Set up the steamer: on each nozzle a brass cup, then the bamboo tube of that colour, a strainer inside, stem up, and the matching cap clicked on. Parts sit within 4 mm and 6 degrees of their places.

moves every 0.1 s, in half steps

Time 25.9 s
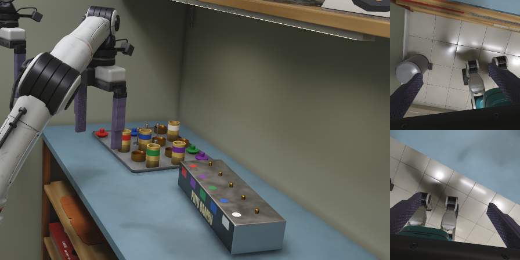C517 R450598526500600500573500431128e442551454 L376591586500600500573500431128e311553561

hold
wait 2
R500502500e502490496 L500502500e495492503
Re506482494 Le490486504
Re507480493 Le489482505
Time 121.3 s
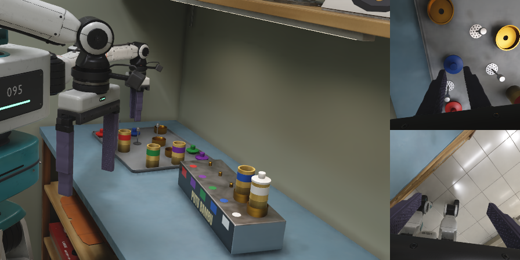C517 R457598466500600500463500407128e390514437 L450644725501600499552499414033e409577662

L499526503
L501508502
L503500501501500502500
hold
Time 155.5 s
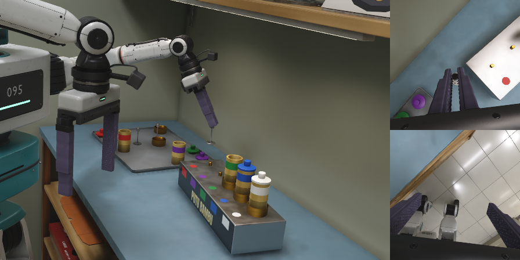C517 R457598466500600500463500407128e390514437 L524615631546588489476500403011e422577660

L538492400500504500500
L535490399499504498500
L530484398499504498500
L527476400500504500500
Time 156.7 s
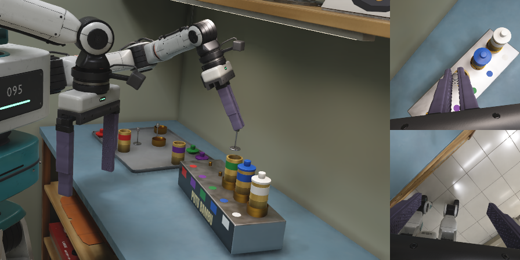C517 R457598466500600500463500407128e390514437 L536598572546588486470500405011e461567637

L502514480
hold
hold
hold
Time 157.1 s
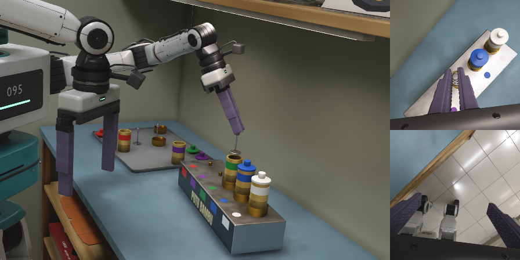C517 R457598466500600500463500407128e390514437 L536599571546588485469500405011e462567636

L500506500
L500512500
L500518500
L500520500
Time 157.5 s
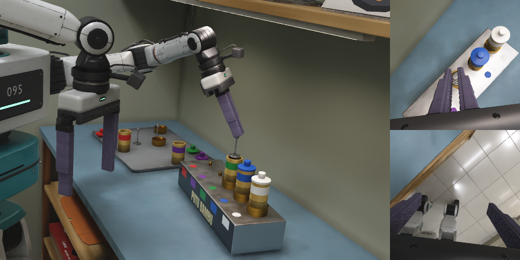C517 R457598466500600500463500407128e390514437 L536602571546588485469500405011e462568636

L500528500
L500536500
L500540500
L501540502
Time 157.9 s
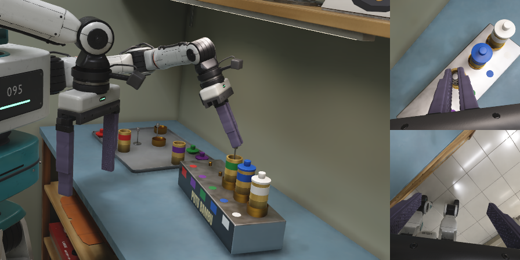C517 R457598466500600500463500407128e390514437 L536610571546588485469500405011e461570637

L500534500
L500526500
L500518500
L500512500
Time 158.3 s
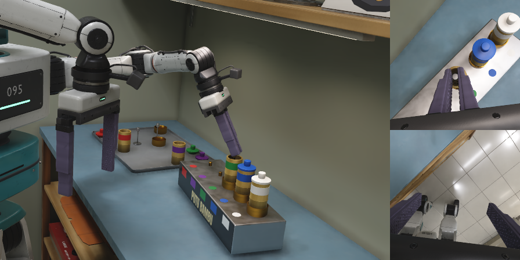C517 R457598466500600500463500407128e390514437 L536615571546588485469500405011e460572638

hold
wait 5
L499498498
hold
hold
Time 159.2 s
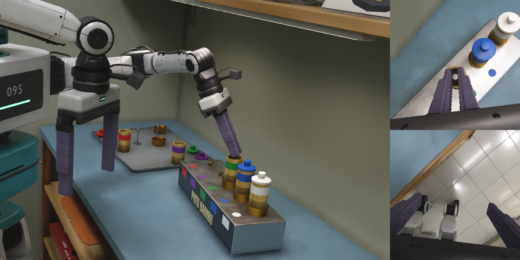C517 R457598466500600500463500407128e390514437 L536615571546588485469500405011e460572638

hold
L500500500500500500512
hold
hold
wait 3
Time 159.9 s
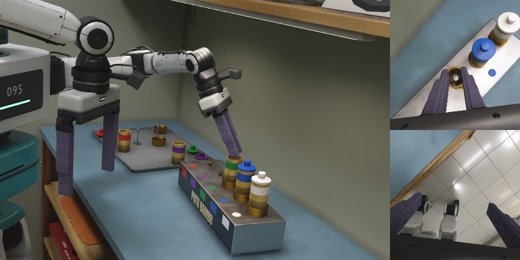C517 R457598466500600500463500407128e390514437 L536615571546588485469500405023e460572638

L499492503
L498476508e497488502
L494466525500500504500e489482509
L488468548502498506500e484492515
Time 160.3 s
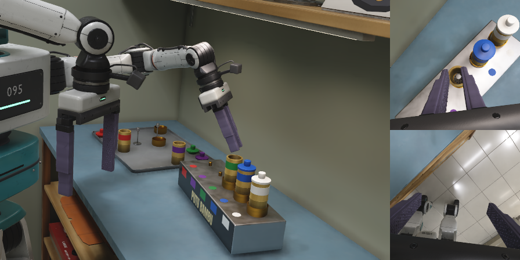C517 R457598466500600500463500407128e390514437 L536611573545588486469500405023e459570639

L481482571503496508510e473500524
L477504591505496511500
L476520600503496512500
L475528602503496512500
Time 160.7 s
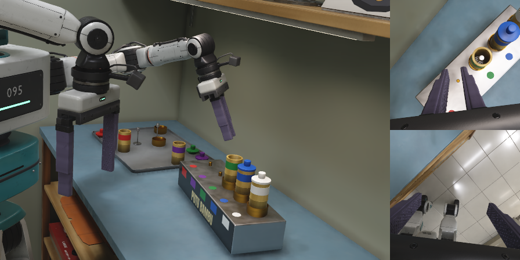C517 R457598466500600500463500407128e390514437 L531611591539591489472500404023e451571646

L475530602503496512500
L476530600503496512500
L476530603503496512500
L475530602504496514500
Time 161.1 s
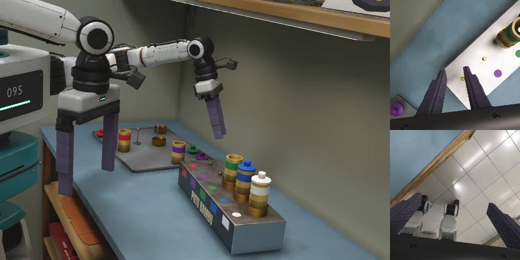C517 R457598466500600500463500407128e390514437 L526617614531595491475499403033e441574653

L475530602505496511500
L475530602505494511500
L475530602503494512500
L476528600503496512500
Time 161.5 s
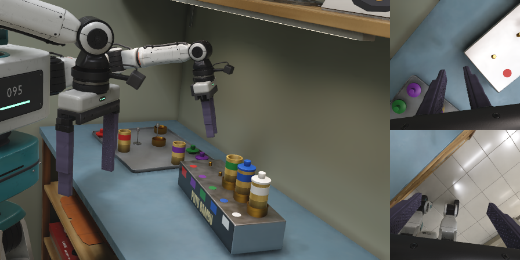C517 R457598466500600500463500407128e390514437 L521624636522597495478499402033e435575656

L476528600503496512500
L473528600503496512500
L473528600503496512500
L475528602505496511500
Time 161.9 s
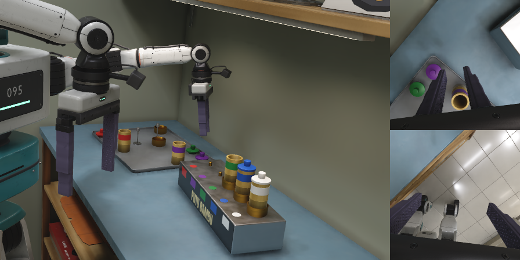C517 R457598466500600500463500407128e390514437 L516630658513599496481499402033e433576657

L476532600505494511500
L477536598503494512500
L479542589503496512500
L482552576504498510500
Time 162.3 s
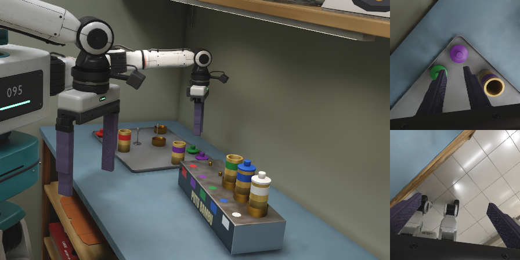C517 R457598466500600500463500407128e390514437 L511638679504600498484499401033e438576655

L487552561504498507500
L490540544503498505500
L496524527
L498510511
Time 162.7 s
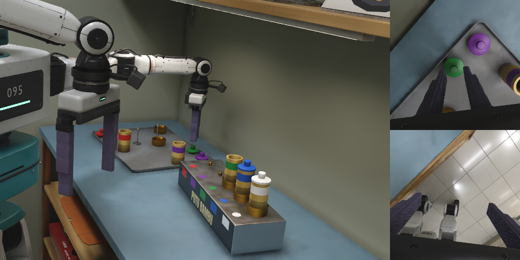C517 R457598466500600500463500407128e390514437 L509647689500600499486499401033e444577651

hold
hold
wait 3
L502500499
hold
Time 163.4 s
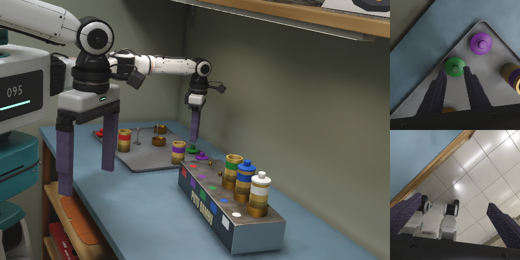C517 R457598466500600500463500407128e390514437 L509647690500600500486500401033e444577651

hold
L502500499
hold
L500504500
L500518500
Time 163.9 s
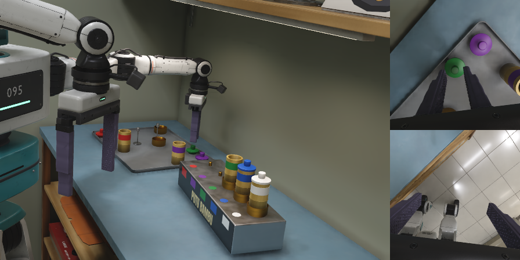C517 R457598466500600500463500407128e390514437 L509647689500600500486500401033e444577651

L500532500
L500534500
L500528500500500500467
L500516500
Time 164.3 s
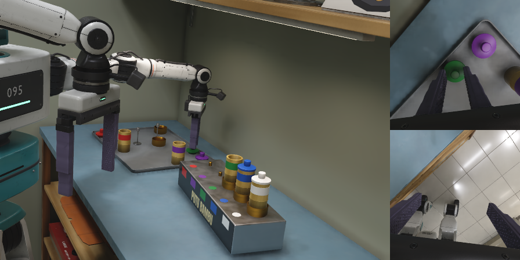C517 R457598466500600500463500407128e390514437 L509654689500600500486500401033e445579651

L500506500
hold
hold
hold
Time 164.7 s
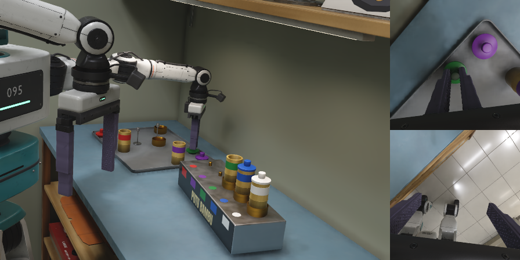C517 R457598466500600500463500407128e390514437 L509655689500600500486500401016e445579651

hold
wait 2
L500482500
L501464494
L506446475
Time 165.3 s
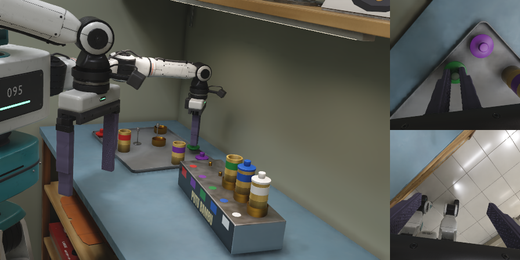C517 R457598466500600500463500407128e390514437 L509649688500600500486500401016e444578651

L510438453
L517444430
L521454411
L523462402
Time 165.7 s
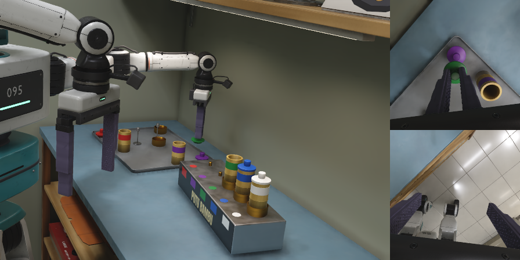C517 R457598466500600500463500407128e390514437 L513638672500600501486501401016e440576654

L524464400
L524466400
L524466400
L525466398
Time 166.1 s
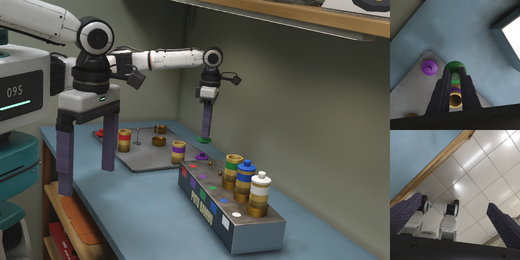C517 R457598466500600500463500407128e390514437 L518630650500600501486501401016e443576652

L524466400
L524464400
L524464400e542488469
L524464400e542484466
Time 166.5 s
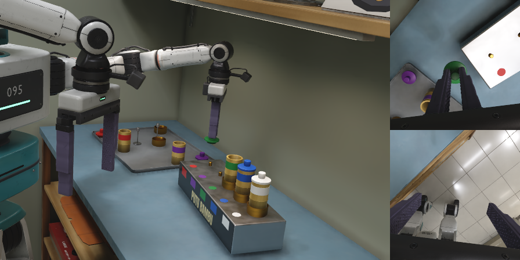C517 R457598466500600500463500407128e390514437 L523622628500600500486500401016e451574647

L524466400
L524466400
L524464400
L524464400
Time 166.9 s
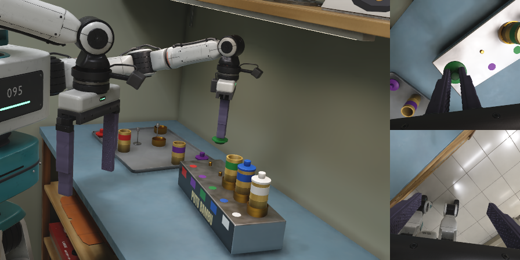C517 R457598466500600500463500407128e390514437 L527614606500600500486500401016e461571637

L524466400
L524466400
L525468401
L524478404e538478429
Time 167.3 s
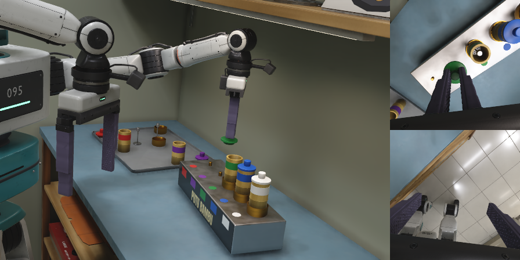C517 R457598466500600500463500407128e390514437 L532607584500600500485500401016e472568622

L522492412e529482437
L517508434
L511518458
L504516481
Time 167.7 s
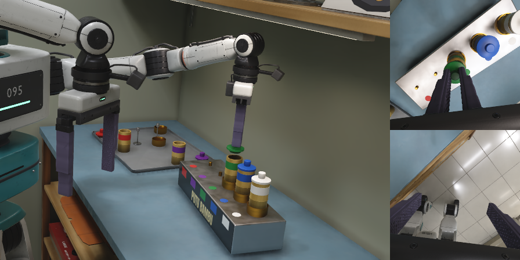C517 R457598466500600500463500407128e390514437 L535609571500600500486500401016e476566611

hold
L500500500
hold
hold
L500506500
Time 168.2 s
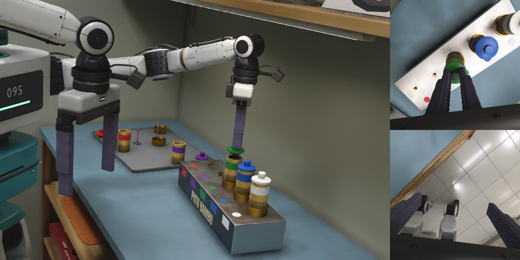C517 R457598466500600500463500407128e390514437 L535610571500600500486500401016e476566611

L500512500
L500518500
L500518500
L500516500
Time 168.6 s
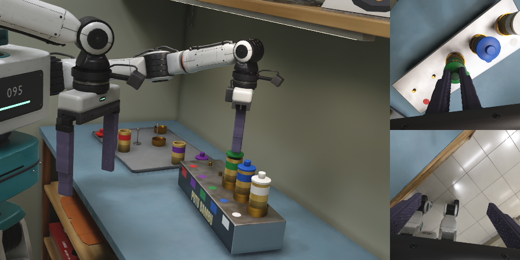C517 R457598466500600500463500407128e390514437 L535613571500600500485500401016e476568612

L500512500
L500516500
L500520500
L501528502
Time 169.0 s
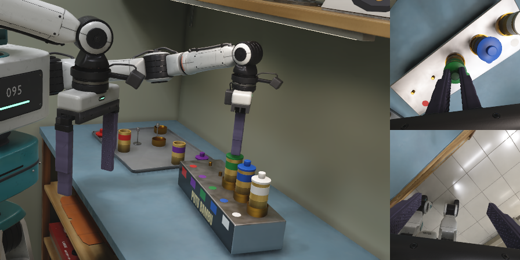C517 R457598466500600500463500407128e390514437 L535614571501600500486500401016e476569612

L501536502
hold
L501530502
hold
hold
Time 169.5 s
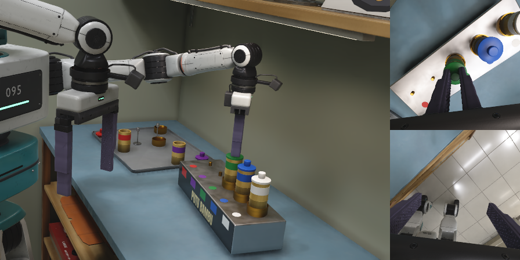C517 R457598466500600500463500407128e390514437 L535615571501600500485500401016e476569612

L500514500
L500502500501500502512
L500500500
hold
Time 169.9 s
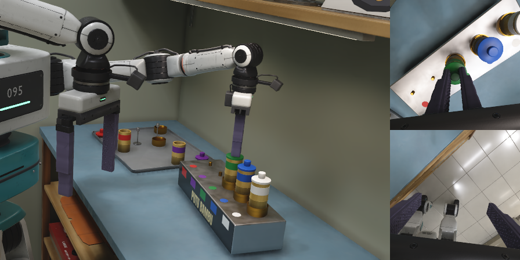C517 R457598466500600500463500407128e390515437 L535615571500600500485500401027e476569612

hold
L501496502
L499482503
L495468508
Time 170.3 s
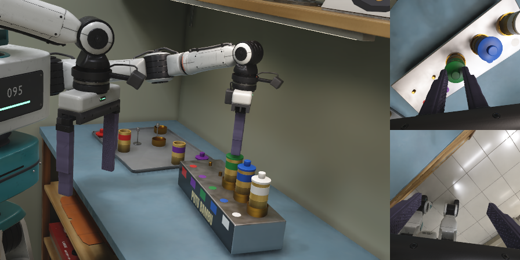C517 R457598466500600500463500407128e389514437 L535613571500600500485500401028e476569612

L489460524
L480462546500500500540e484478534
L469482570500500500540e469490563
L460504587500500500540e458508579
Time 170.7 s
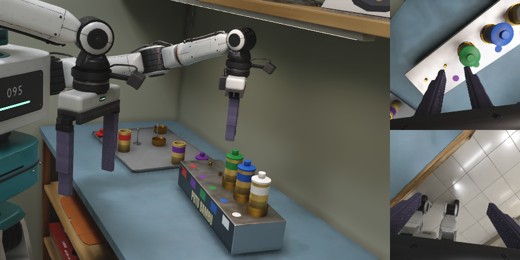C517 R457598466500600500463500407128e390514437 L530607583501600500486500401047e472566620

L456520592499500503534
L456528594
L458530593
L456530592500500500500
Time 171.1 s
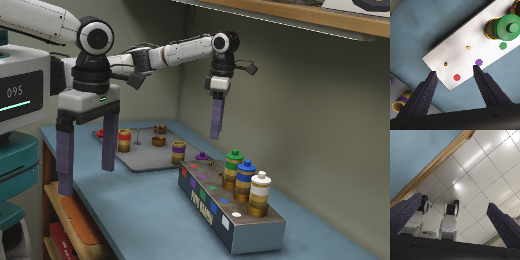C517 R457598466500600500463500407128e390514437 L521613604500600500486500401070e461570637

L456530592
L458528593
L458528593
L458528593
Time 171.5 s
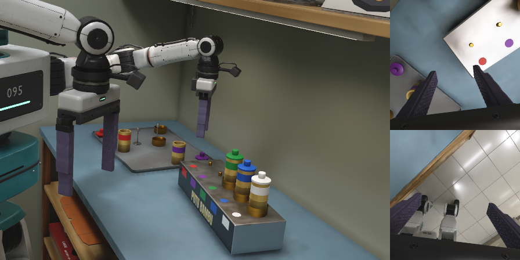C517 R457598466500600500463500407128e389514437 L512619624500600500486500401070e447574649

L456528594
L456524594
L456524594
L456522594
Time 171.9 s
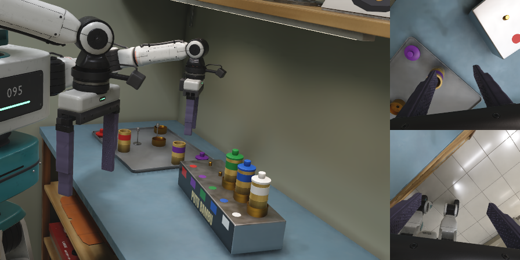C517 R457598466500600500463500407128e389514437 L502625645500600500485500401070e432575657

L456522594
L456522594e449506516
L456522594e455506512
L458522593e459506510
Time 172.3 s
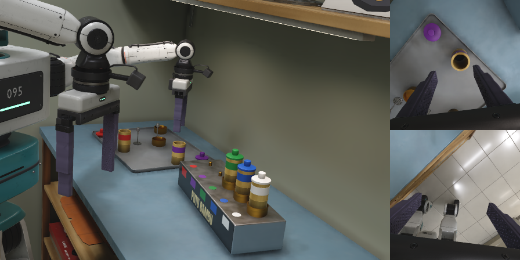C517 R457598466500600500463500407128e389515437 L493630666500600500485500401070e421576661

L456522594e464502506
L456522594e471502507
L456522594e476500503
L458522593e485500502
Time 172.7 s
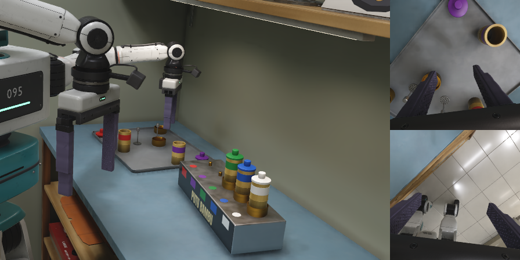C517 R457598466500600500463500407128e389515437 L484634687500600499486499401070e414577662

L460520590e494502502
L463518580
L473514562
L480510543
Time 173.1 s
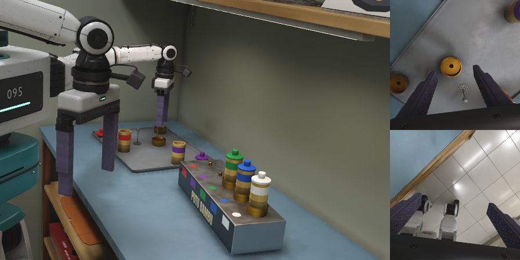C517 R457598466500600500463500407128e389515437 L477638702500600499486499401070e414577662

L491506523
L497502507
hold
hold
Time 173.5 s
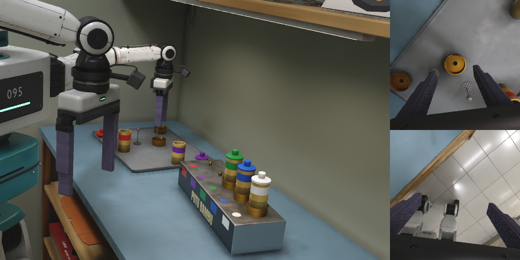C517 R457598466500600500463500407128e389515437 L476639704500600500486500401070e414577662

Re503490498 L500520500e498492501
L502542499
L502562499
L502570499
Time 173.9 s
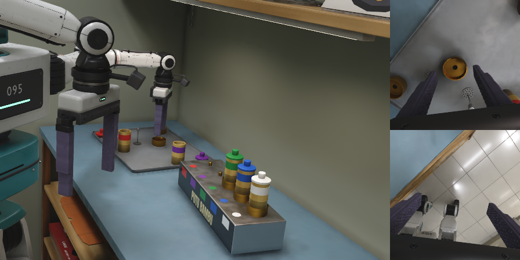C517 R457599466500600500463500407128e390514437 L476649704500600500486500401070e414577662

L500556500
L500536500500500500473
L500518500
L500508500
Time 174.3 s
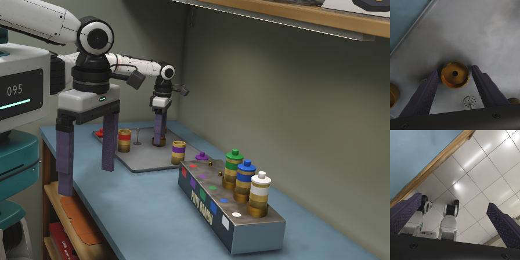C517 R457598466500600500463500407128e390514437 L476656704500600500486500401054e415578661

hold
hold
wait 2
L500484500
L500462500
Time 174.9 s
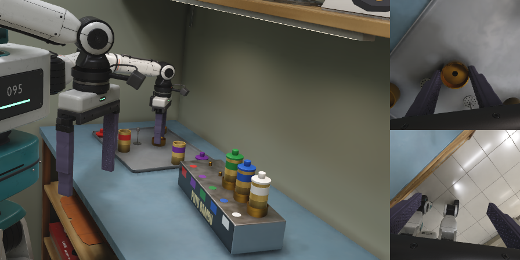C517 R457598466500600500463500407128e390514437 L476655704500600500486500401053e415577662

L499438498
L501424494
L510430479
L519446459500502500500
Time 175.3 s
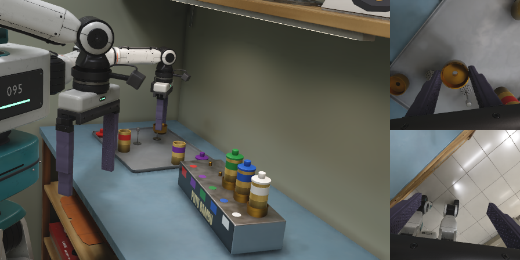C517 R457598466500600500463500407128e390514437 L477640702500600500486500401053e413575662

L530462436500504500500
L539472416498504501500
L544480406498506501500
L548484403500506500500e519506500
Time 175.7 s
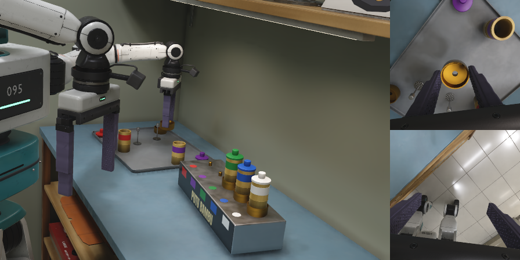C517 R457598466500600500463500407128e390514437 L485634685500600501482501402053e414575662

L548488401499506498500
L548488401497506499500
L546490402498506501500
L546492402498506501500
